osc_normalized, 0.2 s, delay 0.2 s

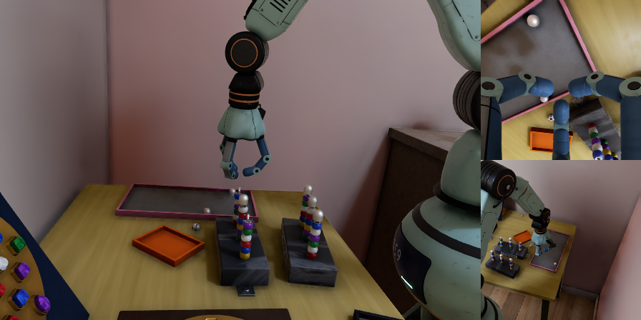R 391 -101 903, 0 -8 -100, -63 77 -6, 19, tips 0 -17 133, 15 9 133, -15 9 133. Base. Camera 344 601 1150, 6 -95 -29, -99 -9 9

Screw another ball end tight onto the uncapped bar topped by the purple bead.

[0.025, -0.179, -0.114, -0.028, 0.027, 0.206, 0.74, 0.000, 0.000, 0.000, 0.000, 0.000, 0.000, 0.000, 0.000, 0.000, 0.000, 0.000, 0.000]
